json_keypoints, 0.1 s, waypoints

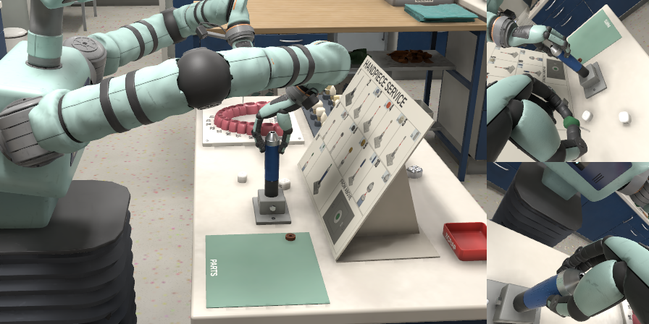R 497 -81 142, 1 -1 -100, -88 47 -1, 23, tips 13 22 104, 20 58 105, 5 57 105. L 455 130 184, 0 0 -100, -34 94 0, 4, tips 15 -27 90, 16 -48 92, 5 -38 54. Base. Camera 367 -1280 642, 6 91 -40, 100 -6 0
{"right": {"points": [496.0, -79.7, 261.5, 515.9, -91.3, 141.9, 478.3, -71.4, 141.3], "thumb": [12.8, 22.1, 104.1], "index": [20.0, 57.5, 105.1], "middle": [5.4, 57.1, 104.9]}, "left": {"points": [455.1, 130.5, 304.4, 451.4, 141.0, 184.3, 459.5, 118.9, 184.4], "thumb": [14.9, -26.8, 90.1], "index": [15.7, -48.0, 91.5], "middle": [5.4, -37.8, 54.1]}, "base": [0.0, 0.0, 0.000]}

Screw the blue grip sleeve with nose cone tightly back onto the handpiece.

{"right": {"points": [497.5, -81.7, 261.6, 507.2, -91.3, 141.6, 486.9, -72.1, 141.6], "thumb": [14.8, 32.1, 102.1], "index": [19.0, 51.5, 104.1], "middle": [5.4, 53.1, 103.9]}, "left": {"points": [454.5, 130.3, 304.5, 451.6, 139.2, 184.5, 458.8, 119.8, 184.6], "thumb": [15.3, -29.9, 89.1], "index": [16.0, -43.7, 89.2], "middle": [5.4, -36.8, 55.4]}}
